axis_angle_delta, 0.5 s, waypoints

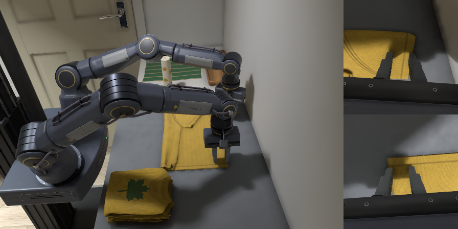R 612 -142 802, 0 -1 -100, -100 0 0, 28. L 684 106 802, 0 0 -100, 85 -53 0, 28. Base. Camera 495 -839 1538, -4 79 -61, 100 -1 -8

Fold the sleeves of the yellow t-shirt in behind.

right position: 0.0 0.0 -1.1; rotation: 0.63 -0.25 -0.74 0.7
left position: -0.1 0.1 -1.1; rotation: -0.21 0.41 0.89 0.7
base: 0.0 0.0 0.0
